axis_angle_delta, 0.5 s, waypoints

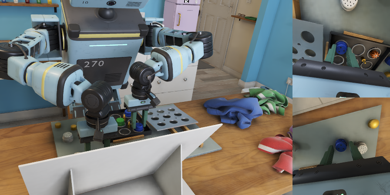R 603 -160 36, -1 -1 -100, 1 -100 1, 46. L 481 31 41, 1 1 -100, 0 -100 -1, 31. Base. Camera 1213 -309 557, -80 40 -44, 41 91 8

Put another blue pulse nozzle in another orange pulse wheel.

right position: -0.1 0.0 0.1; rotation: -0.63 -0.65 -0.43 0.1; gripper: 2.0
left position: 0.0 0.0 0.1; rotation: -0.01 0.00 1.00 0.3; gripper: 4.6
